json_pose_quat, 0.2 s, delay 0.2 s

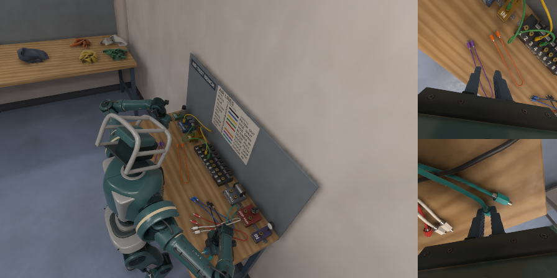R 271 -305 27, -28 11 -95, -34 -94 0, 14. L 333 382 284, 25 14 -96, 46 -89 0, 27. Base. Camera -125 -667 1344, 43 56 -70, 86 -50 13
{"right": {"position": [0.271, -0.305, 0.027], "rotation": [0.028, -0.973, 0.173, 0.149], "gripper": 0.014}, "left": {"position": [0.333, 0.382, 0.284], "rotation": [0.037, -0.961, -0.237, -0.138], "gripper": 0.027}, "base": [0.000, 0.000, 0.000]}

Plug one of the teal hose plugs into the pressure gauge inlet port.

{"right": {"gripper": 0.029}}
